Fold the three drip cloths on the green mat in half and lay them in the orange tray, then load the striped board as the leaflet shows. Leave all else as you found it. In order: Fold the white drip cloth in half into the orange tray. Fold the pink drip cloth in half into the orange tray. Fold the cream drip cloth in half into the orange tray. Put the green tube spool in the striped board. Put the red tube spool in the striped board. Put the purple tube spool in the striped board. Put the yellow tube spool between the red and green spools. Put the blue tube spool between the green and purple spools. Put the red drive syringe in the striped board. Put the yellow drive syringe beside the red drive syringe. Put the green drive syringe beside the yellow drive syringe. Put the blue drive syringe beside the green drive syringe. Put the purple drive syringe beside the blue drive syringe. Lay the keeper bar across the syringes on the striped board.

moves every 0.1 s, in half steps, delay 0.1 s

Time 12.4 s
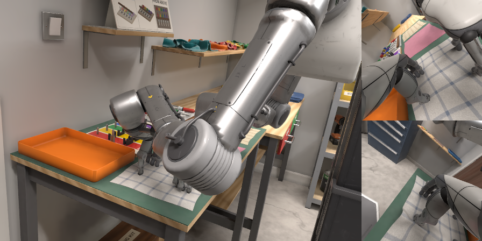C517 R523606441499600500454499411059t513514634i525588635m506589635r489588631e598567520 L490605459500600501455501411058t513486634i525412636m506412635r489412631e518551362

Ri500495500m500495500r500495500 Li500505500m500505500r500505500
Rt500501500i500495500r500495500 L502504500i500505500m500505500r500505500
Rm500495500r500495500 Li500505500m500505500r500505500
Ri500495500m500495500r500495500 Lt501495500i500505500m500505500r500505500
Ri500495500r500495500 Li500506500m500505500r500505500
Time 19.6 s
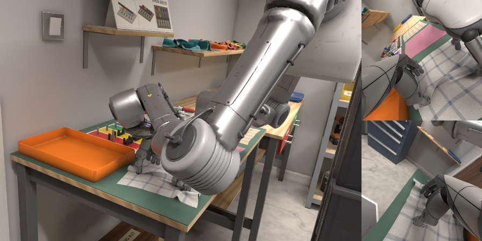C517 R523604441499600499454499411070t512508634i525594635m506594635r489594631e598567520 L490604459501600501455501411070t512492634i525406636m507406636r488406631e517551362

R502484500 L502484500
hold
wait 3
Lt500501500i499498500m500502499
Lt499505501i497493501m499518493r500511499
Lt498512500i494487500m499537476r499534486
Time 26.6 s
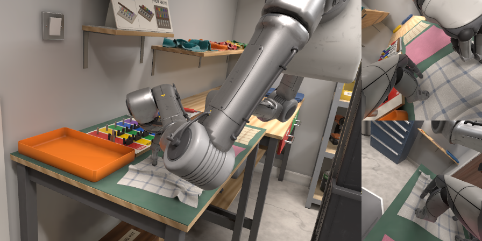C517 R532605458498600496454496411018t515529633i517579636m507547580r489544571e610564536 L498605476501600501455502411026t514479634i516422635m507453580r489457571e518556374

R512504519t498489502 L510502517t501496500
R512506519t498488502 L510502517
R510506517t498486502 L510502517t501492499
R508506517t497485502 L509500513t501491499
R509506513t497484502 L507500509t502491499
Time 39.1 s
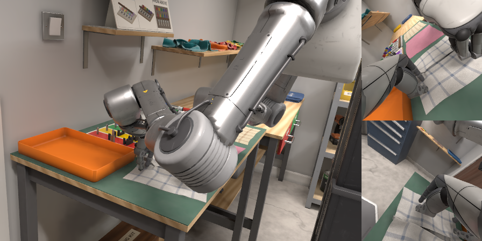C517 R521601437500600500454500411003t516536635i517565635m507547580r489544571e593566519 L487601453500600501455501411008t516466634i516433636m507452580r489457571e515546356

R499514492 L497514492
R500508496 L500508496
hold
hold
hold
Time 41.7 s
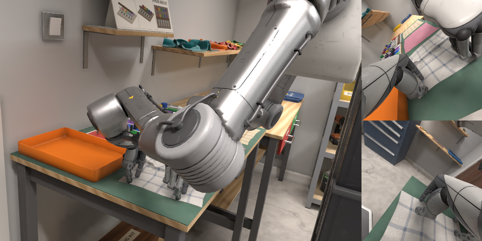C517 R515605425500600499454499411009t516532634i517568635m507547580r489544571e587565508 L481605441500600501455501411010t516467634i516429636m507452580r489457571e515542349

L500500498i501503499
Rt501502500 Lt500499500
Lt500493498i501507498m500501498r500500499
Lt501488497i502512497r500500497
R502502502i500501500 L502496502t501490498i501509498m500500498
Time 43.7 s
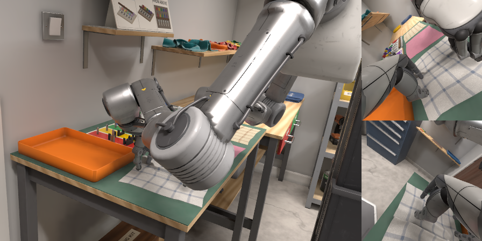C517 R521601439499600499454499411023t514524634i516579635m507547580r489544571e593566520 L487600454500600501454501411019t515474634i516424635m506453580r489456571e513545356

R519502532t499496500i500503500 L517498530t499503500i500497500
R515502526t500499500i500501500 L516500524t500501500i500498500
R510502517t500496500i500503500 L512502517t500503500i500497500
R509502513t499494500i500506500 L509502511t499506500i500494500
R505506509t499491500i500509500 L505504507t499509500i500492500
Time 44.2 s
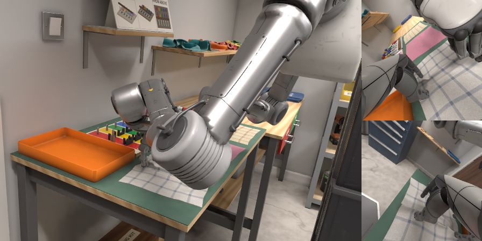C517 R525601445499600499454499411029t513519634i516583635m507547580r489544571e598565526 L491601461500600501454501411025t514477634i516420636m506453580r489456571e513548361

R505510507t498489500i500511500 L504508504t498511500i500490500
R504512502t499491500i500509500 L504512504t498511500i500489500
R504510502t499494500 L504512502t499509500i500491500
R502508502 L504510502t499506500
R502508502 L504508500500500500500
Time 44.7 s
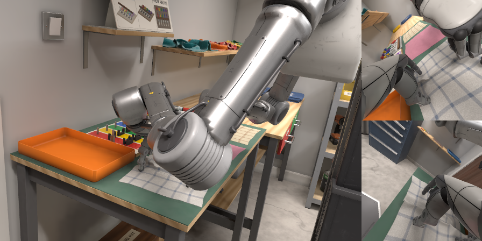C517 R525604447500600499454499411049t511506634i516596635m507547580r489544571e599565527 L491603462500600501454501411047t512492634i516405636m506453580r489456571e514549362

R502506500 Li500499500
L502500500
hold
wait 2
R502500500 L502500502
R502502500 L502502502
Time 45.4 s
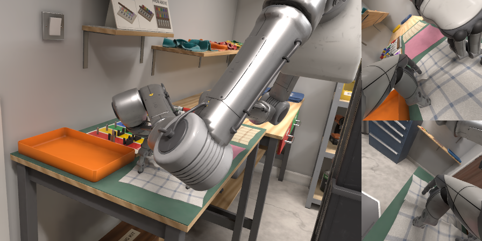C517 R525605447500600499454499411049t511506634i516596635m507547580r489544571e600565527 L491604462501600501454501411050t511494634i516404636m506453580r489456571e514549362

R504506500 L502504500
R504506500 L504504500
R504508502 L504504500
L502504500
R504506502 L502506500t500499500i500501500
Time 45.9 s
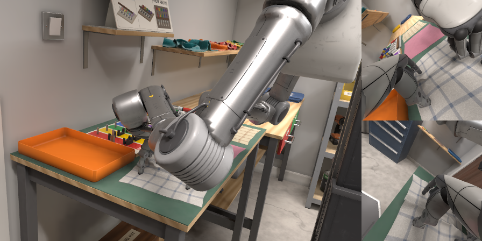C517 R525606447499600500454499411050t511505634i516596635m507547580r489544571e600565527 L491605462500600501454501411050t511495634i516404636m506453580r489456571e514549363

Lt500493500i500507500m500500498r500500498
L500504500t500487500i500512500m501500496r500500497
Lt501487500i501512500r500500497
Lt500490500i500509500m500500497r500500497
Rt500501500 L502504498t500493500m500500497r500500497
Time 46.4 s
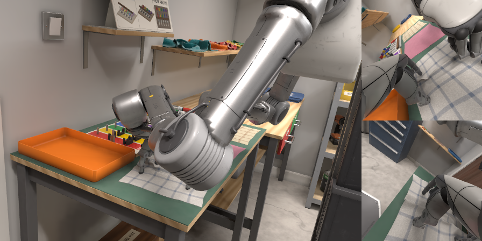C517 R525606447500600500454500411050t511505634i516596635m507547580r489544571e599565527 L491605462500600501454501411042t512490634i516410636m507453576r489456568e514549363

Lt500495500i500504500m500500497r500500497
Lt500496500i500503500m500500497r500499497
Lt500497500i500501500m500500499r500499499
Lt500498500m500500501r500499501
R502506500500500500500i500499500 Lm500500503r500500503
Rt501504500i500495500 Lt501491500i501508500
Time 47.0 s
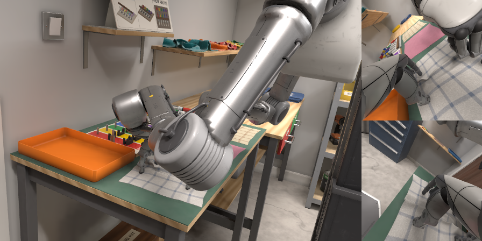C517 R525606447500600500454500411050t511506634i516596635m507547580r489544571e599565527 L491605462500600501454501411041t512489634i516411636m507453573r489455565e514549363

Rt501505500i500494500 Lt501481498i502518498m500499500r500501500
Ri500494500 Lt502470495i503528495m500500497r500500497
Rt501506500 Lt503470494i503527494
Rt500502500i500494500 Lt502474493i502520494m500500497r500499497
Ri500493500 Lt500484496i501513496m500500497r500499497
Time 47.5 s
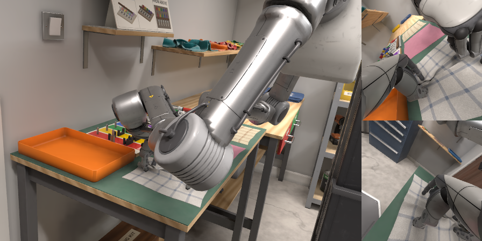C517 R525606446500600500454500411050t511505633i516594635m507547580r489544571e599566527 L491606462500600501454501411004t516465631i519437631m507453573r489456565e514549363

L502500500t500488497i501510497m500500497
L502502500t500487496i501512496m500499497r500499498
Ri500493501 L502506500t500486495i502513495r500499498
Lt500486495
R504508504i501494500 L502504500t500486495
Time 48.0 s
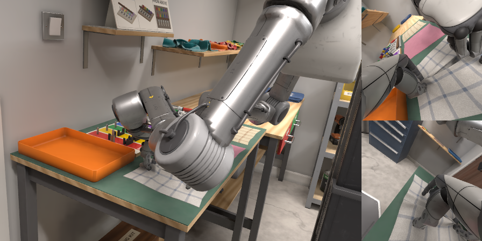C517 R525606446499600500455499411049t511504633i515592635m507547580r489544571e599565527 L491606462500600501454501411000t517458630i518441631m507452568r489454561e514549363

R504508504i501496500 Lt500486495
Lt501485494i502514494
Ri500495500 Lt501485494i502515494
Lt501484494i502516494
Ri501495500 Lt501484494i502517493
L502504500t501483494
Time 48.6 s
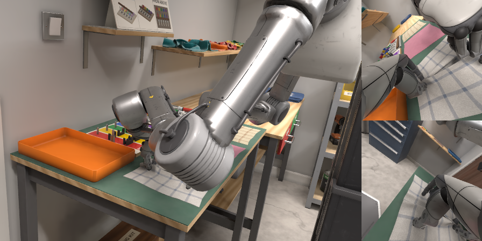C517 R525606446499600499455499411048t511505633i515591635m507547580r489544571e599565527 L491606462500600501454501411000t518457631i520441632m507452568r489454560e514549363

R504506504 Lt501482493i501518492
Lt501482493
Rt500508501i501493500m500500499 Lt501482493i502519492
R504508502t501520500i502482499m500500497r500500497 L500504500t501481492
Rt502530497i503472496m500500496 Lt501481492
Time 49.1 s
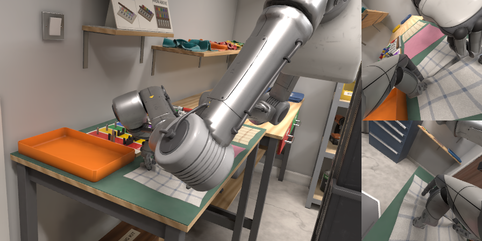C517 R525606446499600500454499411046t511506634i516590635m507547580r489544571e600565527 L491606462501600501454501411000t517458632i518441633m507452568r489454560e514549363

Rt502532496i503471495r500500497 L500504500t502480492i504519492
R502506500t503533494i502478494m500500497r500500497 Lt502480492
Rt502531494i501487496m500500497r500500497 L500504500t502479492
Rt501522494i501490497m500500497r500500497 Lt502479492i504520491
Rt500513496i501490497m500500497r500501497 L500504500t502479492
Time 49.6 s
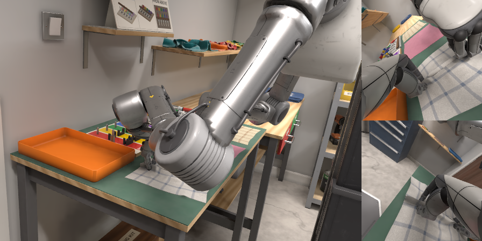C517 R525606447500600500454500411000t517539630i519556629m507547574r489544566e599566527 L491606462501600501454501411000t517458632i518441633m507452568r489454560e514549363

R502504500t500514496i501489497m500500497r500501497 Lt502478491
Rt500515495i502489496m500500497r500501497 Lt502478491
Rt500515495i502489496m500500497 Lt502478491i504521490
Rt500516494m500501498r500501498 Lt502478491
Rt501516494i502488495m500501498 Lt502478491
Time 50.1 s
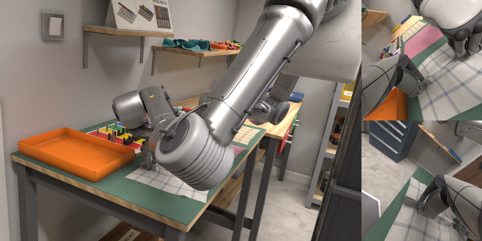C517 R525606446500600500454500411000t517539631i519555631m507547570r489545562e599565527 L492606462501600501454501411000t517458632i518441633m507452568r489454560e514549363

Rt501517494i502487495r500502499 Lt502478491
Rt501517493m500501499 L500504500t502478491
R502502502t501518493i502485493 L500500500t502478491
R502498502t502520493i503484493 L500496500t502478491
R502494502t501520493 L500492502t502478491
R502488500t502520492i502483492 L502488502t502478491i504522490
R502484500t502522492i504482492 L502482502t502478491
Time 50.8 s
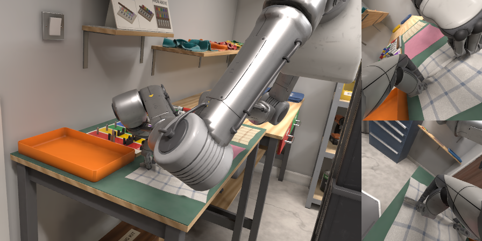C517 R525605447500600500454500411000t517540632i518555632m507549568r489547560e599566527 L491605462501600501454501411000t517457633i518441634m507452568r489454560e514549362

R504480500t502522491 L504478500t502477490
R504478500t502523491i504481491 L504478500t502477490i504523489
R502478500t502524491i504480491 L502480502t502477490
R500476498t502524491 L502478502498500500500t502477490
R502478498t502525490i504480490 L502478502t502477490i503523489
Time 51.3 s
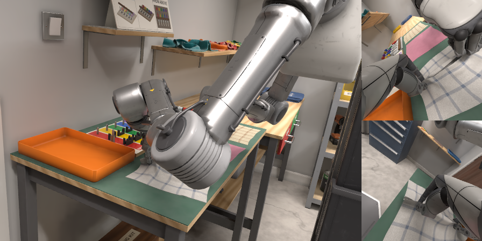C517 R525601447500600500454500411000t517539633i518555633m507549568r489547560e598565527 L491600462500600501454501411000t517458633i519441634m507452568r489454560e513548362

R502480500t503526489i504479489 L502480500t502477490
R504480500t503526489 L502480502t502477490
R502482500500500498500t503526489i504478489 L502482502t502476490
R502486500t503526489 L502484502t502476490
R502488500t503526489 L502488500t502476490
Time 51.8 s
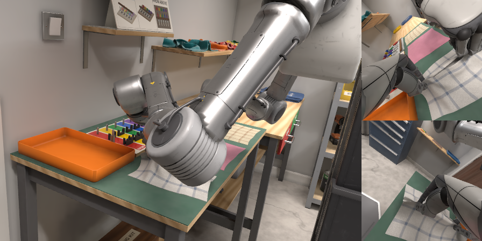C517 R525596446500600500454500411000t517539633i519554633m507549568r489547560e596565527 L491595462500600500454500411000t517458633i519441634m507452568r489454560e511547362

R502490500t503527489 L502492500t503476489i504524488
Rt503527489 Lt503476489
Rt503527489 Lt502476489
Rt503527489i504477489 Lt503476490i505524489
Rt503527489 Lt503476490
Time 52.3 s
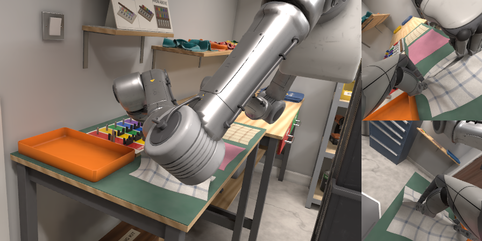C517 R525594446501600500454500411000t517539634i519554634m507549568r489547560e596565527 L491594462501600500454500411000t517457633i518441634m507452568r489454560e510546361

Rt503528488i504477488 Lt503476489
Rt503529488i504477488 Lt503475489i505524488
Rt503529488 Lt503474489
R502496500t503529488 L502494502t503474489
R502488500t503529488i504476488 L502488502t503475489
R502480502t503529488 L502478502500498502500t503474489i505525488
R500472502t503529488 L500472502t503474489
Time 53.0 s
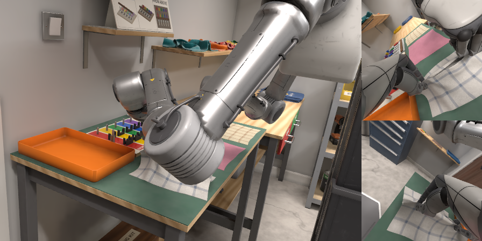C517 R525593446501600500454500411000t517539634i519554634m507549568r489547560e595565527 L491593462501600500454500411000t517458633i518442634m507452568r489454560e510546361

R500466502t504530487 L500466504t503474489
R500460500t504530487i505476487 L500460504t503474489
R498458500t504530487 L500458504t503474488
R498454500t504530487 L498456504t503474488
R498454502t504531487 L498456504t503474488e483492508
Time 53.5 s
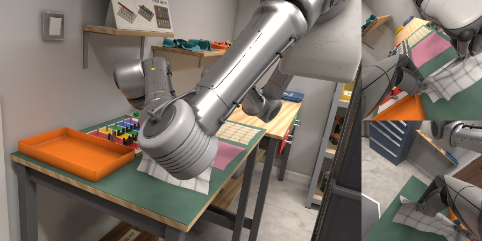C517 R525585446500600500454500411000t517538635i518553634m507549568r489547560e591564527 L490584463500600500455500411000t517458634i518442635m507452568r489454560e507543361

R498456502500500502500t504531487 L500454504t503474488
R498460502t504531487 L502458504t503474488
R500462500t504531487 L500462504t503474488
R500468500t504531487e468484513 L500470504t503474488
R500476500t504531487e465480522 L500476502t503474488
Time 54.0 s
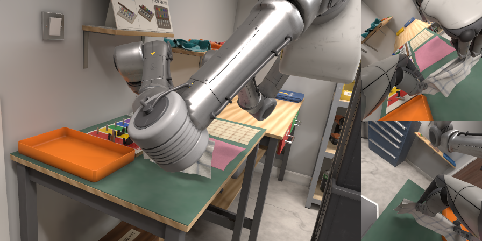C517 R523574446500600500454500411000t517539635i518553634m507549568r489547560e586562527 L490574463500600500455500411000t517458634i518442635m507452568r489454560e503541362

R502484502t504531487e474484519 L502484502t503474488
Rt504531487e489494507 Lt503474488
R504496500500498500500t504531487 L502496500t503474488
Rt504531487 Lt503474488
Rt504531487 L502498500t503474488
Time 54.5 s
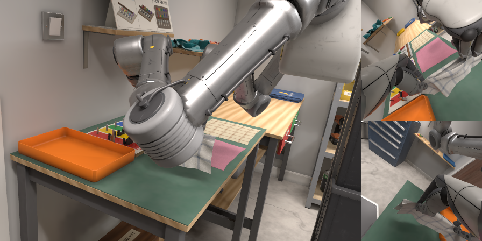C517 R523571447500600500455500411000t517539635i518553634m507549568r489547560e581560530 L489571464500600500455500411000t517458634i518442635m507452568r489454560e501540362

Rt504531487 Lt503474488
Rt504531487i505475487 Lt503474488
Rt504531487 Lt503474488
Rt504531487 Lt503474488
Rt504531487 Lt503474488
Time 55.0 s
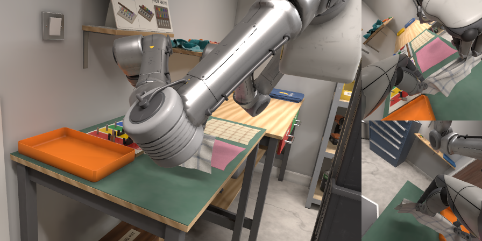C517 R523571446500600500455500411000t517539635i519553635m507549568r489547560e581559530 L489571464500600500455500411000t517458634i518442635m507452568r489454560e501540362

Rt504531487 Lt503474488
Rt504531487 Lt503474488
Rt504531487 Lt503474488
R498498500t504531487 L498498500t503474488
R488498497t504531487 L488496497500500502500t503474488
R477496491t504531487 L479494494t503474488
R471496491t504531487 L471494491502500504500t503474488
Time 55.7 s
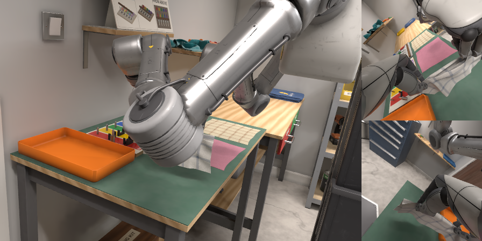C517 R522571446500600500455500411000t517539635i519553635m507549568r489547560e580559530 L488570463500600500455500411000t517458634i518442635m507452568r489454560e501539362

R465494488502500502500t504531487 L465494488502500504500t503474488
R461494488t504531487 L461494486502500504500t503474488
R457494487t504531487 L455494485504500504500t503474488
R451494487500502502500t504531487 L451494485503500506500t503474488
R447494484500502504500t504531487 L447494486503500506500t503474488
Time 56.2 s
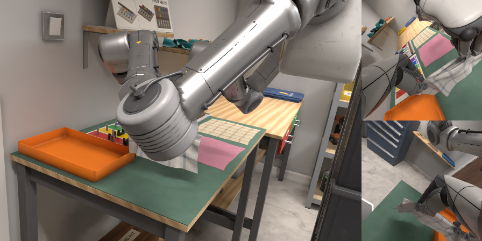C517 R512570443499600501455501411000t517539635i519553635m507549568r489547560e571556526 L478569460497600502455500411000t517458634i518442635m507452568r489454560e498535360

R443492484500500504500t504531487e450472495 L445494484501500506500t503474488
R441494484t504531487e439460505 L441496484501500506500t503474488
R437494483500500504500t504531487 L437496483503500508500t503474488
R435496485t504531487 L435494485503500508500t503474488
R433496485500500504500t504531487 L433494483503498508500t503474488
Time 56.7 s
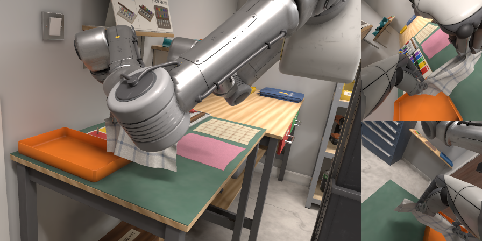C517 R496569439498600502455501411000t517539635i519553635m507549568r489547560e559549524 L463569456491600504454500411000t517458634i518442635m507452568r489454560e495531359

R431496484502500504500t504531487 L433496485503500508500t503474488e487490511
R429494484t504531487 L429496484505500511500t503474488
R427496486502500504500t504531487e445450490 L429496486505500511500t503474488
R427498488t504531487e433432507 L427498486503498510500t503474488
R425498490499500506500t504531487e431422509 L427498490503500508500t503474488
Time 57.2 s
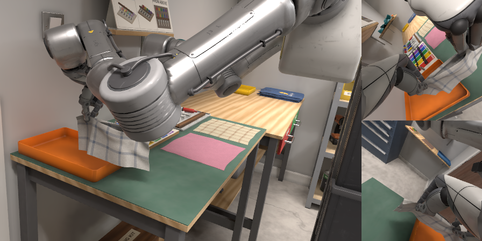C517 R478568435496600503455501411000t517539635i519553635m507549568r489547560e546540519 L444568452484598508455500411000t517458634i518442635m507452568r489454560e492528360

R422498492t504531487e436418501 L425498490503500506500t503474488
R420500491t504531487e437414489 L420500491t503474488
R416504491t504531487e434404477 L416504491500500504500t503474488
R414508493t504531487e442406461 L416508493t503474488
R418510497t504531487e452416446 L418512495t503474488
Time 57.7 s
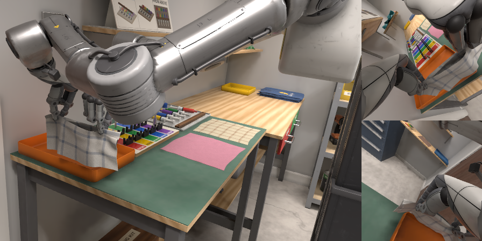C517 R457569432495600504455501411000t517539635i519553635m507549568r489547560e529518517 L423569449481598510454500411000t517458634i518442635m507452568r489454560e485524368

R430514500t504531487e467434438 L432514501t503474488
R447516508t504531487e478454441 L449516507t503474488
R466522512t504531487e489474453 L467522510t503474488
R484532518t504531487e496490465 L484532516t503474488
R494538521t504531487e501500474 L496540520t503474488
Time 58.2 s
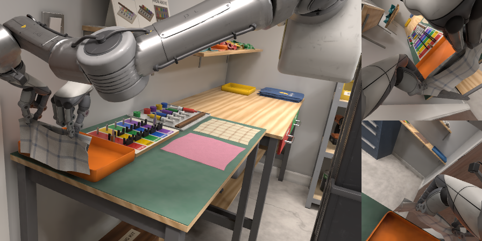C517 R440574432495600503455500411000t517539635i519553635m507549568r489547560e521503505 L406574450480598510454500411000t517458634i518442635m507452568r489454560e477519381

R501542524t504531487e502504480 L499540524t503474488
R505538527t504531487e503508490 L503538525t503474488
R509530529t504531487e504510502 L509530527t503474488
R515522532t504531487e504514519 L513524532t503474488
R520518536t504531487 L516518536t503474488
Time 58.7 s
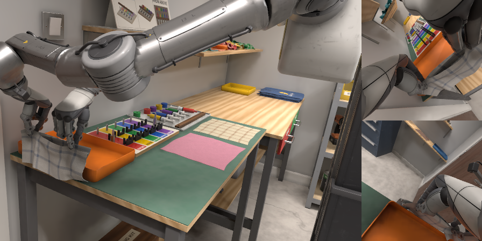C517 R439585438494600503455500411000t517539635i519553635m507549568r489547560e522504504 L405585455480598510454500411000t517458634i518442635m507452568r489454560e477521390

R524516541t504531487 L520516540t503474488
R523514543t504531487 L522514541t503474488
R522514539t504531487 L522514539t503474488
R522516537t504531487 L522516537498500502500t503474488
R521516532498500502500t504531487 L520514534496500504500t503474488
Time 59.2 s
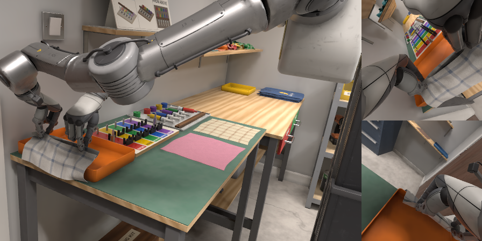C517 R443590448493600503455500411000t517539635i519553635m507549568r489547560e523506516 L409590465480597510455499411000t517458634i518442635m507452568r489454560e479524395

R521516532494500503500t504531487 L519514532494500503500t503474488
R521516532492500503500t504531487 L519514532491500505500t503474488
R521516532492500503500t504531487 L519516530491500505500t503474488
R519514528494500503500t504531487 L519514530491500505500t503474488
R517514526494502503500t504531487 L517514526491500505500t503474488
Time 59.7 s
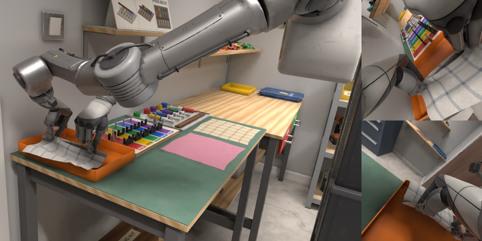C517 R447594456491600498455494411000t517539635i519553635m507549568r489547560e527511526 L413594473477597504454493411000t517458634i518442635m507452568r489454560e480527401

R518514522494500503500t504531487 L516512524491500505500t503474488
R516514522t504531487 L514514520t503474488
R514512520498500502500t504531487 L512512517498500504500t503474488
R512510517t504531487 L512512515t503474488
R513510513t504531487 L512510515t503474488
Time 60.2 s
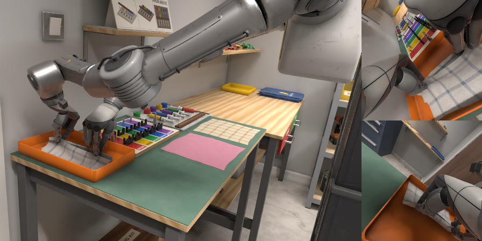C517 R450599461489599494455490411000t517539635i519553635m507549568r489547560e531515533 L416598479474596498455486412000t517458634i518442635m507452568r489454560e482528405

R511510513t504531487 L511510513t503474488
R511510513t504531487 L509508513t503474488
R509508511t504531487 L509508511t503474488
R509506509t504531487 L507506509t503474488
R507504509t504531487 L507506507t503474488
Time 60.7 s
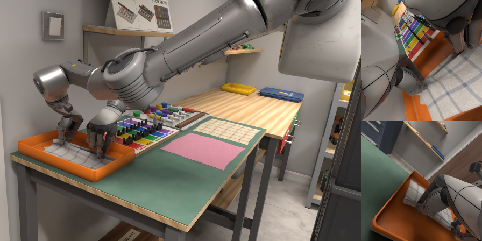C517 R451602465489599494455490411000t517539635i519553635m507549568r489547560e533517535 L418602482473596498455486412000t517458634i518442635m507452568r489454560e483530408

R507504507t504531487 L507504507t503474488
R508504505t504531487 L507504507t503474488
R508502505t504531487 Lt503474488
Rt504531487 Lt503474488
Rt504531487 Lt503474488
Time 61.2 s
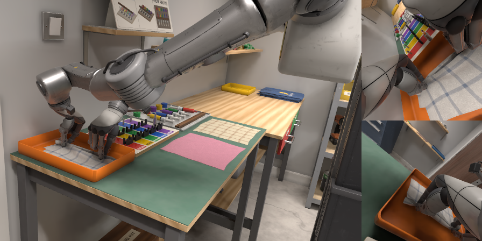C517 R452603466489599494455490411000t517539635i519553635m507549568r489547560e534517536 L419603484473596498455486412000t517458634i518442635m507452568r489454560e483530410

Rt504531487 Lt503474488
Rt504531487 Lt503474488
Rt504531487 Lt503474488
Rt504531487 Lt503474488
Rt504531487 L504498500t503474488
Rt504531487 Lt503474488
Rt504531487 Lt503474488
Rt504531487 Lt503474488
Rt504531487 Lt503474488
Rt504531487 Lt503474488
Rt504531487 L504498500t503474488
R506498503502500498500t504531487 L506496505t503474488
R507498507504500498500t504531487 L507496507t503474488
R511498511506500497500t504531487 L511496513t503474488
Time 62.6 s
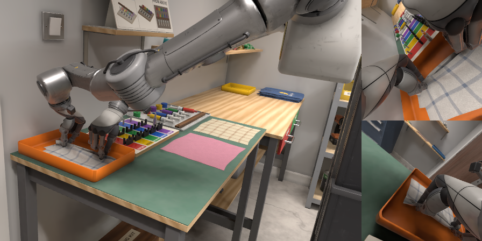C517 R452603467490599495455491411000t517539635i519553635m507549568r489547560e534517536 L419603484473596498455486412000t517458634i518442635m507452568r489454560e483530410

R512498515508500497500t504531487 L512496515500498498500t503474488
R513496513508500497500t504531487 L512496517t503474488
R511496513508500497500t504531487 L510496515t503474488
R511496511506500497500t504531487 L509496513t503474488
R509496509504500496500t504531487 L507496509t503474488
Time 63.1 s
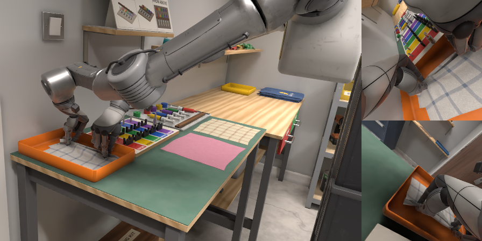C517 R454603470493600502455498411000t517539635i519553635m507549568r489547560e533515537 L421603488474597498455486411000t517458634i518442635m507452568r489454560e484530412

Rt504531487 L506496505t503474488
Rt504531487 Lt503474488
Rt504531487 Lt503474488
Rt504531487 Lt503474488
Rt504531487 Lt503474488
Rt504531487 Lt503474488
R506498501t504531487 Lt503474488
Rt504531487 Lt503474488
R506496501t504531487 Lt503474488
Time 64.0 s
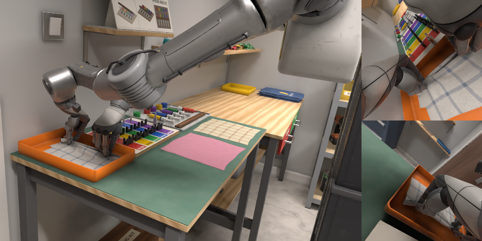C517 R455603471494600503455500411000t517539635i519553635m507549568r489547560e533514538 L421603489474597498455486412000t517458634i518442635m507452568r489454560e484530412

R506496499t504531487 Lt503474488
Rt504531487 Lt503474488
Rt504531487 Lt503474488
R504498500t504530487i505476488 Lt503475489
Rt503522492i503485493m500499504r500498503 Lt502483493i503516493m500500502r500501503
Rt501510497i500499499m499499506r500497507 Lt500496499i501503499m500501505r500502508
